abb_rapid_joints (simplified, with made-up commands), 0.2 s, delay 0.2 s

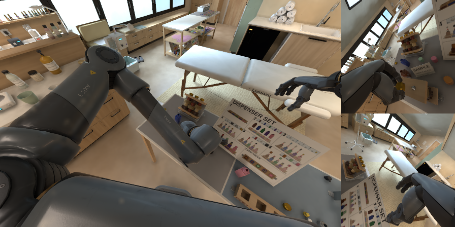R joints -7 89 15 123 77 -64 29, 523 -393 1248, 0 0 -100, 100 8 0, 68, tips 17 4 124, 27 89 125, 6 89 125, -16 89 121. L joints 92 28 -104 129 57 -98 141, 382 -21 1066, -5 15 -99, -95 -32 0, 21, tips 16 -27 123, 25 -64 125, 6 -65 125, -14 -43 57. Torso joints 834. Base. Camera 123 12 1581, 60 11 -79, 17 -99 0
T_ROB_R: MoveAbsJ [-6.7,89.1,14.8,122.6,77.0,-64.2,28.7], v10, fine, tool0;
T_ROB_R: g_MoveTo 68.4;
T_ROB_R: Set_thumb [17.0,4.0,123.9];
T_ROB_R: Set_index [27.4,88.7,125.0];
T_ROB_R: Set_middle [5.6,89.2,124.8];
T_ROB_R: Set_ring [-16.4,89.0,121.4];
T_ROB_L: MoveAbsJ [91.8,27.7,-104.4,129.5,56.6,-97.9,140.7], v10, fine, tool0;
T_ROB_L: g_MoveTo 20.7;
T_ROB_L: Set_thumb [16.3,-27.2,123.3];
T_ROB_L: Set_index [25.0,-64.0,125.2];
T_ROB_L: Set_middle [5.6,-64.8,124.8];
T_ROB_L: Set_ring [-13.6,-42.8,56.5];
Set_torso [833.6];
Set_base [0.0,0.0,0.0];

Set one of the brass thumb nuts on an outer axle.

T_ROB_R: MoveAbsJ [-6.6,89.1,14.8,122.5,77.1,-64.2,28.7], v10, fine, tool0;
T_ROB_R: Set_thumb [17.0,4.1,123.9];
T_ROB_R: Set_index [27.8,89.3,124.9];
T_ROB_R: Set_middle [5.6,89.5,124.8];
T_ROB_R: Set_ring [-16.2,89.2,121.4];
T_ROB_L: MoveAbsJ [91.8,27.2,-104.9,129.1,56.6,-97.5,141.1], v10, fine, tool0;
T_ROB_L: g_MoveTo 5.9;
T_ROB_L: Set_thumb [17.6,-40.2,120.2];
T_ROB_L: Set_index [25.0,-57.5,123.6];
T_ROB_L: Set_middle [5.6,-58.3,122.5];
T_ROB_L: Set_ring [-13.5,-42.9,56.5];
Set_torso [832.8];
